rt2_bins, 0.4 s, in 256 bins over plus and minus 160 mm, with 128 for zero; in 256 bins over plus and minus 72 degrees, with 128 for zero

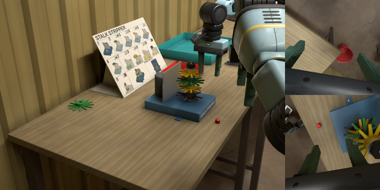R 488 -320 193, 0 1 -100, 87 -49 0, 53. L 428 57 287, 0 0 -100, 0 100 0, 110. Base. Camera 581 824 629, 12 -90 -42, -99 -12 -2

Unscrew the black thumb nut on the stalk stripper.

0 167 88 155 127 128 105 132 128 128 128 128 128 128 0 128 128 128
